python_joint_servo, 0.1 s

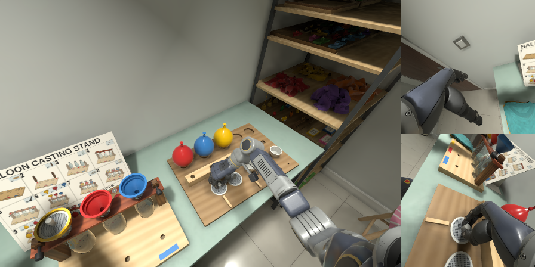R joints 33 38 -51 60 66 -83 -87, 491 -143 847, 0 0 -100, -6 100 0, 8, tips 15 33 124, 24 56 125, 6 57 125, -10 40 63, -21 39 56. L joints 50 95 64 84 -54 -107 -68, 162 684 1245, 0 -1 -100, -60 -80 0, 96, tips 15 12 123, 21 -106 124, 4 -106 125, -13 -107 122, -28 -104 102. Torso joints 683. Base. Camera 114 -9 1547, 71 -10 -70, -13 -99 0
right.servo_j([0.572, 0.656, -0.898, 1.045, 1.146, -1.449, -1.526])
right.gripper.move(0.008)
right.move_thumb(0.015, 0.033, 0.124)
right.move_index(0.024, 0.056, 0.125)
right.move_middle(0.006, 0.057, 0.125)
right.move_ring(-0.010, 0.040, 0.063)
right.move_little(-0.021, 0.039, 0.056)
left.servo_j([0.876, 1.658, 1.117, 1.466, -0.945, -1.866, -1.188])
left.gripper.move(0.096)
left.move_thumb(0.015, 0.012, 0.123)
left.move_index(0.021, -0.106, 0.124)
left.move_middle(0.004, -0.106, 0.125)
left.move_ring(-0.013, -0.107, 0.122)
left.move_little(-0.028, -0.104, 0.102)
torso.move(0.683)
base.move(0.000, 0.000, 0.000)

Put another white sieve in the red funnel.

right.servo_j([0.577, 0.659, -0.895, 1.106, 1.141, -1.481, -1.474])
right.gripper.move(0.000)
right.move_thumb(0.016, 0.043, 0.121)
right.move_index(0.023, 0.050, 0.124)
right.move_middle(0.006, 0.051, 0.123)
right.move_ring(-0.010, 0.040, 0.060)
right.move_little(-0.020, 0.040, 0.055)
